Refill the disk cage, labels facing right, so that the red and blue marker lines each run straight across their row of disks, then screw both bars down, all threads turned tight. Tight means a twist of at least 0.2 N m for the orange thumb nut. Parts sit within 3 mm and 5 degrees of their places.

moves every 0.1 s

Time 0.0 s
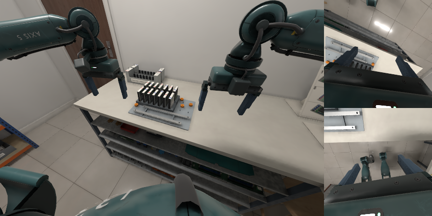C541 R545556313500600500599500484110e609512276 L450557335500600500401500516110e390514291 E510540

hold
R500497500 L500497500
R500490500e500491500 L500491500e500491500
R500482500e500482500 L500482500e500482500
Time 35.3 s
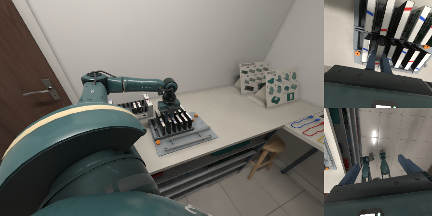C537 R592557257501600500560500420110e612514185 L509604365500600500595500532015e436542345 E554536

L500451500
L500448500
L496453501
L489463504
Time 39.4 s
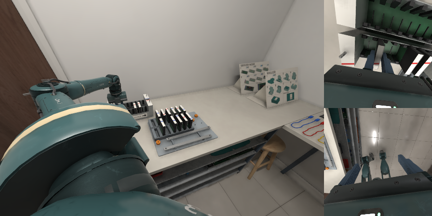C537 R592557257501600500560500420110e612514185 L429612396500600500594500535020e410543324 E554536

L500501500
hold
L500499500
L500492500
L500483500
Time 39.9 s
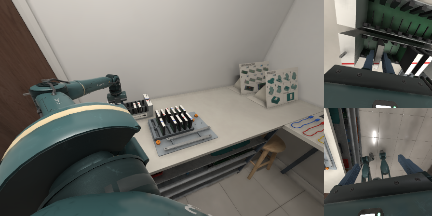C537 R592557257501600500560500420110e612514185 L429612396500600500594500535024e410543324 E554536

L503473500
L508467499
L523472496
L538482494e505500506
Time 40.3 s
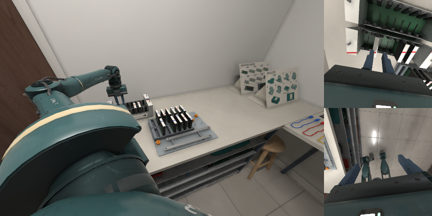C537 R592557257501600500560500420110e612514185 L434599396500600500594500535024e410542324 E554536

L548492493499501500500e509502510
L553497493e512502513
L553500492
L554500492500501500500
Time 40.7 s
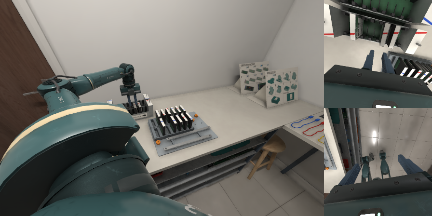C537 R592557257501600500560500420110e612514185 L453596393500600500594500534024e414542329 E554536

L553502492
L553503492
L554506492
L553508492
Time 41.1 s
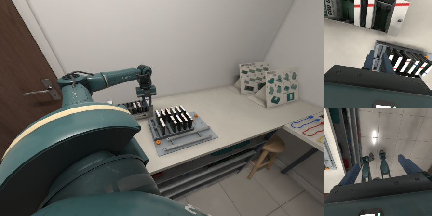C537 R592557257501600500560500420110e612514185 L480598389500600500594500533024e424541338 E554536

L550510493
L546511493500501499500
L535509495
L521506497
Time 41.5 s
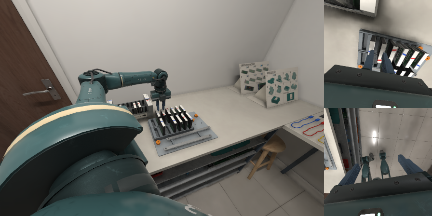C537 R592557257501600500560500420110e612514185 L499602386500600500595500532024e435541345 E554536

L510503498500500500500
L503501499
L500500500
hold
L500501500
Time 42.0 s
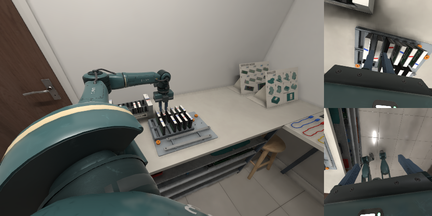C537 R592557257501600500560500420110e612514185 L502603386500600500595500532024e438541346 E554536

L500504501
L499509501
L499514500
L500517500
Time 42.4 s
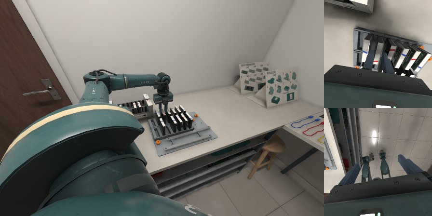C537 R592557257501600500560500420110e612514185 L501608386500600500595500532024e438542346 E554536

L500516500
L500512500
hold
L500501500
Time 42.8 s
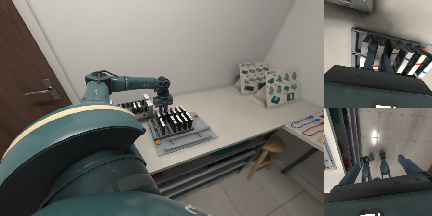C537 R592557257501600500560500420110e612514185 L501612386500600500595500532024e438542346 E554536

L500500500500500500477
hold
hold
hold
L500499500
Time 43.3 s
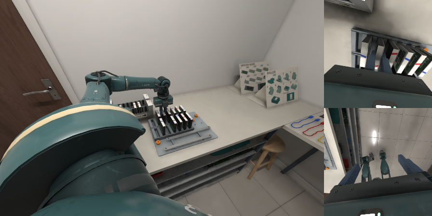C537 R592557257501600500560500420110e612514185 L501612386500600500595500532015e438542346 E554536

L500493500
L500483500
L501468500
L500456500
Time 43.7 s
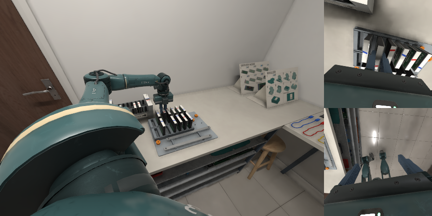C537 R592557257501600500560500420110e612514185 L501607386500600500595500532015e438541346 E554536

L500449500
L499449500
L495457500
L488467501
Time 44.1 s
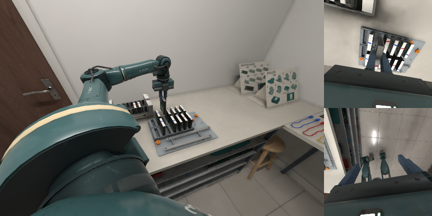C537 R592557257501600500560500420110e612514185 L501584386500600500595500532015e437539346 E554536

L473478503
L459487504
L450494505
L448498505500499500500
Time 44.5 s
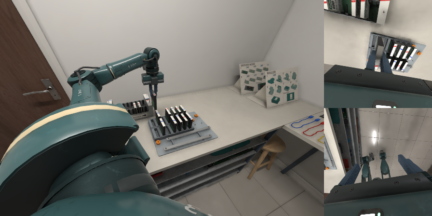C537 R592557257501600500560500420110e612514185 L484577388500600500595500532015e428539340 E554536

Re500500501 L448500505e473508480
L447500505
L448500505
L447500505
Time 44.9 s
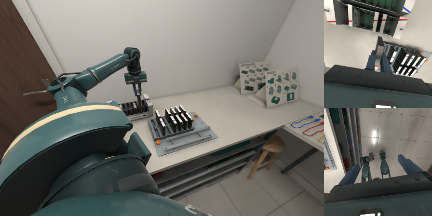C537 R592557257501600500560500420110e612514185 L461577390500600500594500533015e417543332 E554536

L448500506
L447500506500499500500
L447500505
L449500505e488492487
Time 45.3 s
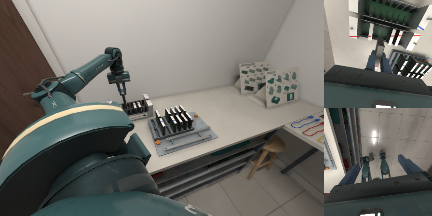C537 R592557257501600500560500420110e612514185 L438578392501600500594499534015e411544325 E554536

L454504505
L461509504
L476514502
L490515501
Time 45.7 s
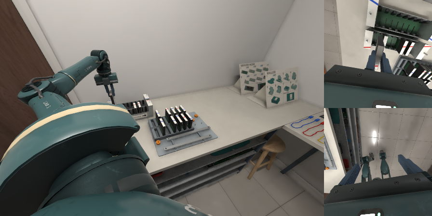C537 R592557257501600500560500420110e612514185 L423581394501600500594500534015e408542321 E554536

L498509500
hold
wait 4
L501499500
hold
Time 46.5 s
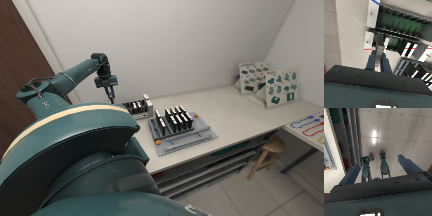C537 R592557257501600500560500420110e612514185 L422584394500600500594500534015e407542321 E554536

L501499500
hold
hold
L500506500
L499514500500499501500
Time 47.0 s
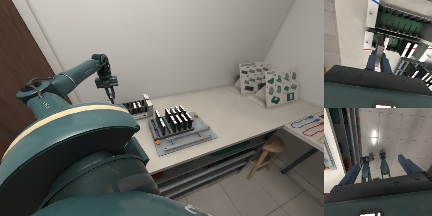C537 R592557257501600500560500420110e612514185 L422585394500600500594500534015e407542321 E554536

L499525500
L499533500
L499534500e499505497
L499531500e500506499
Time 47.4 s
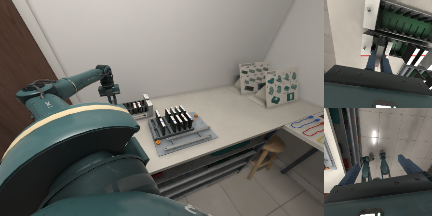C537 R592557257501600500560500420110e612514185 L421600394500600500594500535015e407543320 E554536

L500528500
L500527500
L500522500
L500515500
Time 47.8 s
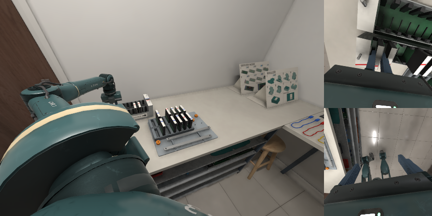C537 R592557257501600500560500420110e612514185 L421611394500600500594500535015e407544321 E554536

L500508500
hold
hold
hold
L500501499500500500510
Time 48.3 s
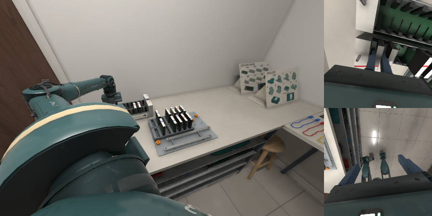C537 R592557257501600500560500420110e612514185 L421612394500600500594501535015e407544321 E554536

L500502500500500500509
L500501500
hold
L500495500
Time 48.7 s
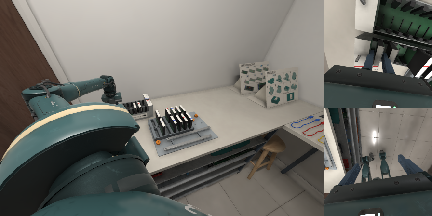C537 R592557257501600500560500420110e612514185 L421612394500600500594500535024e407544321 E554536

L500488500
L502477499
L505467499e498500497
L517468499
